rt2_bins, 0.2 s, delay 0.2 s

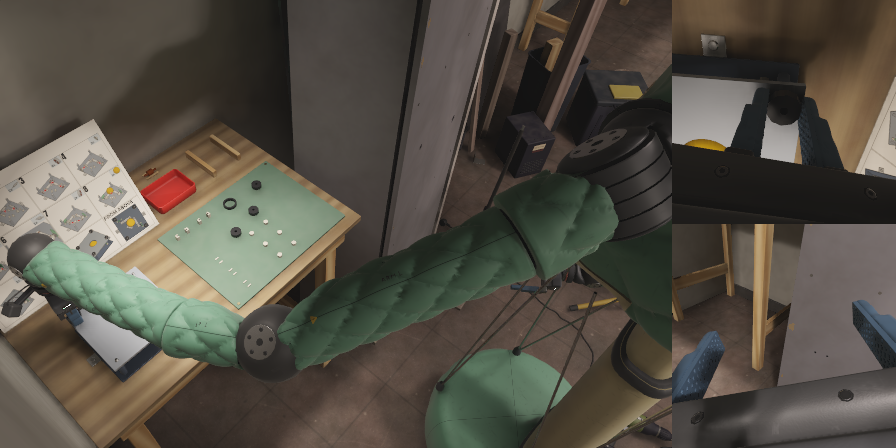R 243 -120 693, 80 58 -14, 59 -73 34, 110. L 770 869 937, 0 1 -100, 100 -6 0, 26. Base. Camera -17 894 1983, 44 -45 -78, -69 -72 3

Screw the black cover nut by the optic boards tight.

0 128 128 128 128 128 128 0 128 128 128 129 127 122 255 128 128 128
